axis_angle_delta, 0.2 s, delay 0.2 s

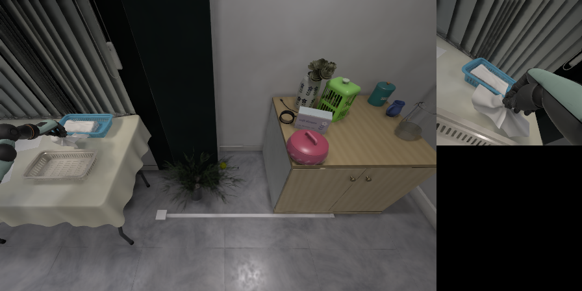R 535 -57 241, 25 -1 -97, 97 -5 25, 0, tips 13 49 124, 21 53 126, 5 51 128, -11 47 122, -28 48 109. Base. Camera -116 -885 895, 67 5 -74, 4 -100 -3

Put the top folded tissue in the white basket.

position: -8.2 -2.1 -3.6; rotation: -0.07 -1.00 -0.01 1.8; thumb: 0.6 3.2 -1.6; index: -0.1 -2.1 -0.9; middle: 0.0 -1.3 -0.7; ring: 0.0 0.0 0.0; little: 0.0 0.0 0.0
base: 0.0 0.0 0.0
